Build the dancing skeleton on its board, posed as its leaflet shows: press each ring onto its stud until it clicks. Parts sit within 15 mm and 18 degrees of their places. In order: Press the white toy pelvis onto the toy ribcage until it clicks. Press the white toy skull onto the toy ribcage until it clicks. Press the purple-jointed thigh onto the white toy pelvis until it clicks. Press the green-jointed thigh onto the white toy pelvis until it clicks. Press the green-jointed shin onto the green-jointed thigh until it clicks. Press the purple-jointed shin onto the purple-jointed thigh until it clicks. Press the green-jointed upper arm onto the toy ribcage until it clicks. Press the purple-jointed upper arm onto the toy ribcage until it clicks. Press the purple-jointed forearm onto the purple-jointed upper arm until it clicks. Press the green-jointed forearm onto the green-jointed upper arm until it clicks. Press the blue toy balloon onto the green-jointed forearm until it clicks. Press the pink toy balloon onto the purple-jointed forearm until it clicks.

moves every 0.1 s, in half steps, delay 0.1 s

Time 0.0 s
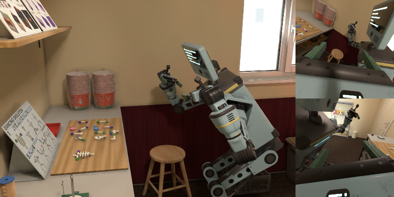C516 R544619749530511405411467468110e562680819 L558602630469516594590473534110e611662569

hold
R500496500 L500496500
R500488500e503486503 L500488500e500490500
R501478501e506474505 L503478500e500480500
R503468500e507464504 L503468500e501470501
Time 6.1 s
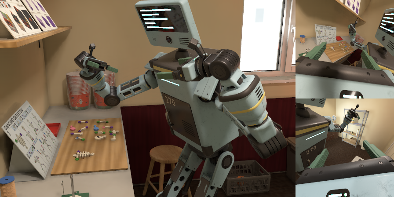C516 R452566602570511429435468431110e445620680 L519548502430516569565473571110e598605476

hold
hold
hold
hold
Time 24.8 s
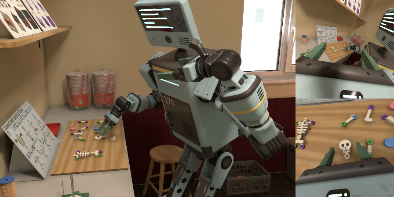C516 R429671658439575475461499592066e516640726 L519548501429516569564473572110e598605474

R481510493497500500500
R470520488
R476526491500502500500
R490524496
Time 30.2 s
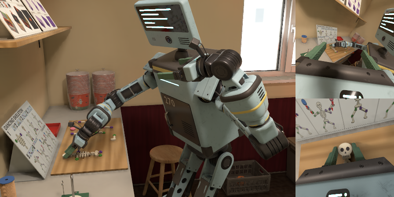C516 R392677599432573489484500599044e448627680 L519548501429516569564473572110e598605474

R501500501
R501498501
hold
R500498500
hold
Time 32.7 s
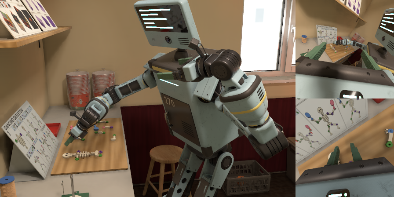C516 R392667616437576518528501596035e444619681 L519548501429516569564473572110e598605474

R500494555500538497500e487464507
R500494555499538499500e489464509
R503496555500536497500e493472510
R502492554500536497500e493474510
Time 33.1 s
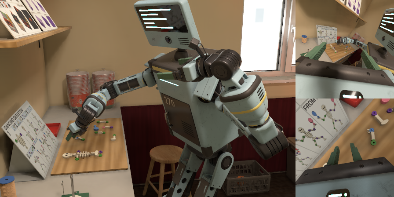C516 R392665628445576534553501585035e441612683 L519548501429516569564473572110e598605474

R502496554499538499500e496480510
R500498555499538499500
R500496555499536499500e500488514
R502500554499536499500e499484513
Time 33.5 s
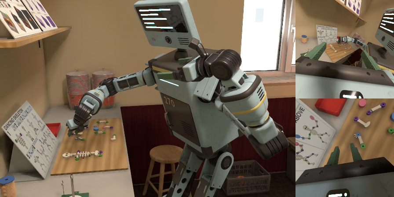C516 R392664640457577547575501566035e441607686 L519548501429516569564473572110e598605474

R502498554499536499500e500486514
R502500554499536499500
R503502552499536499500
R503502555499538499500
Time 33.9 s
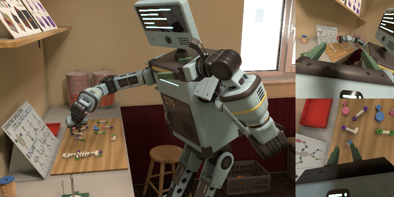C516 R393664651472578556590501544035e441605689 L519548501429516569564473572110e598605474

R502502554499538499500
R502502554499536499500
R502504554497536500500
R503506552497536500500
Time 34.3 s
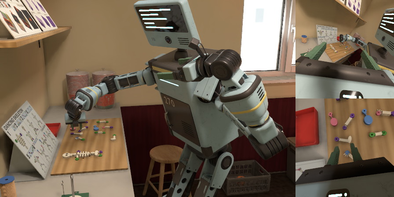C516 R393664663490579561599500517035e442605692 L519548501429516569564473572110e598605474

R503506552500536500500
R503506552500536500500
R503506552497538500500
R503508552497536500500
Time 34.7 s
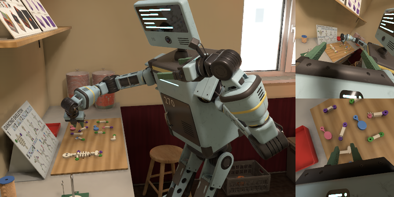C516 R394666675507579560599500489035e443606696 L519548501429516569564473572110e598605474

R503510552499536501500
R503510549499536501500
R501510545499536501500
R501516537499532501500
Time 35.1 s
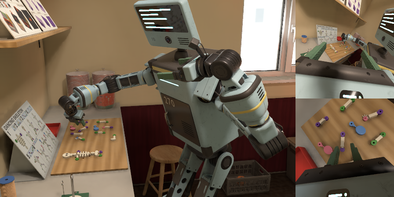C516 R394668686523580555592500462035e445606698 L519548501429516569564473572110e598605474

R502518527500526500500
R502512513500516500500
hold
hold
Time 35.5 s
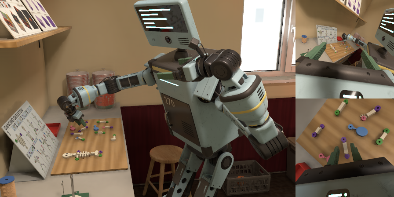C516 R395671692533581549583500444035e445607697 L519548501429516569564473572110e598605474

hold
R506510511
R513520521499500499500
R510526518
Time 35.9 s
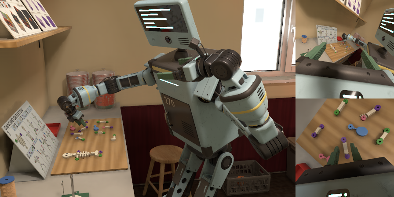C516 R395672693533581549583500444035e445608698 L519548501429516569564473572110e598605474

R506526508
R501520501
R500512500
hold
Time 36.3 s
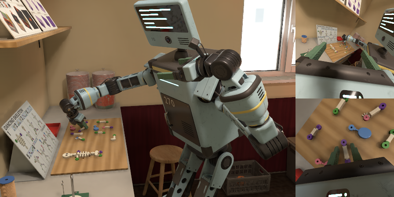C516 R397677695533581548583499444035e446609699 L519548501429516569564473572110e598605474

hold
R500500500500500500465
hold
hold
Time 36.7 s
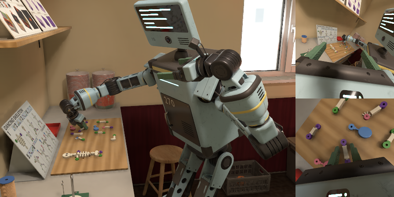C516 R397677695533581548583499444025e446610699 L519548501429516569564473572110e598605474

hold
hold
hold
R500480500
R500464500500498500500
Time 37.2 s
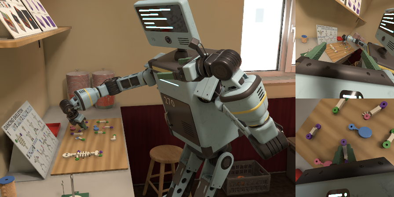C516 R397677695533581548583499444015e446610699 L519548501429516569564473572110e598605474

R503468494500488500500
R507482487501476499500
R509490481500468500500
R509494476500464500500
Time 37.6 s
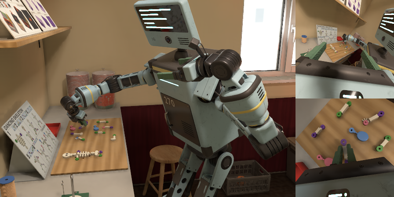C516 R398671693527581552589499455015e447607702 L519548501429516569564473572110e598605474

R512496473500462500500
R513496471500462500500
R515494473500464500500
R513496471500464500500
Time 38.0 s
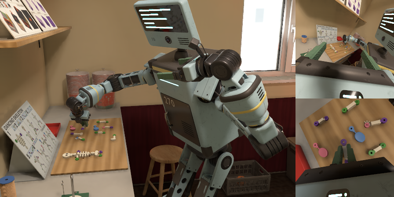C516 R400670688510581558598500482015e449606707 L519548501429516569564473572110e598605474

R513496471499462499500
R515496470499462499500e503488511
R515496470500464500500
R513498469500462500500
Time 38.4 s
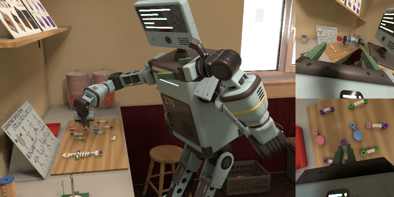C516 R404669681494581558599500511015e451604710 L519548501429516569564473572110e598605474

R513498469500462500500
R513498471500462500500
R513498471500464500500
R515498470500464500500
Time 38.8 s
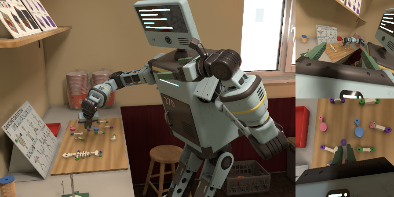C516 R407668675477581554592500539015e452603712 L519548501429516569564473572110e598605474

R515498467500462500500
R513498469499462499500
R515500470499462499500
R515500470500462500500
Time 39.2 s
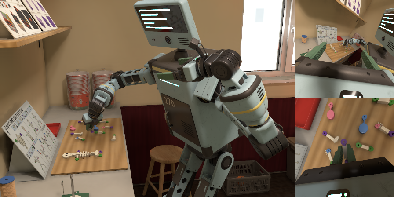C516 R410668668463582545577500563015e453603714 L519548501429516569564473572110e598605474

R513500469500462500500
R513500469500464500500
R515500467500464500500
R516500468500462500500
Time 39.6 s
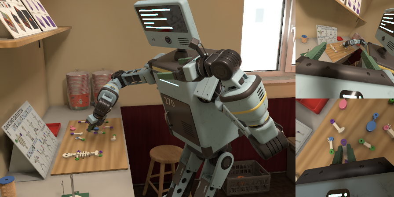C516 R413668661452581533556500583015e455602715 L519548501429516569564473572110e598605474

R516500468500462500500e506490508
R515502467499462499500
R515502467499462499500
R516504468500462500500
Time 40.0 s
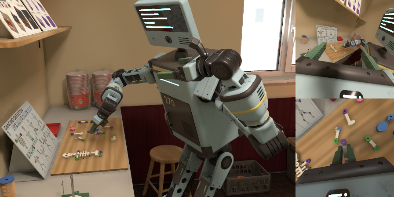C516 R416668654445582518530500595015e456601717 L519548501429516569564473572110e598605474

R516500468500462500500
R516502468500462500500
R516502468500462500500
R516502468500462500500
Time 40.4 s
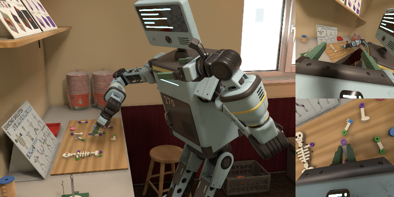C516 R420668647442582501502500600015e458600719 L519548501429516569564473572110e598605474

R516502468499462499500
R516504468499462499500
R517504467500462500500
R517504467500462500500
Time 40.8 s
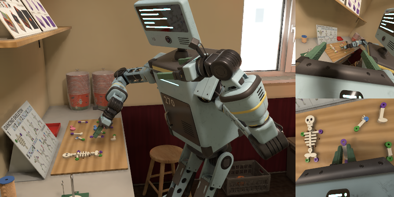C516 R423669640445582484473500596015e459600721 L519548501429516569564473572110e598605474

R516504468499462499500
R518504470499462499500
R518504470500464500500e497492500
R517504467500464500500
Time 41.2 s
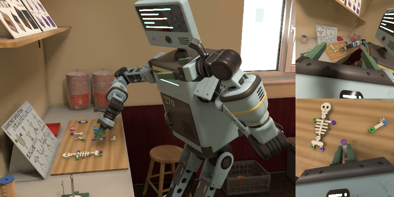C516 R427670633452582469446500584015e460599722 L519548501429516569564473572110e598605474

R517504467500462500500
R519506468500462500500
R516506471500462500500
R515506473499462499500
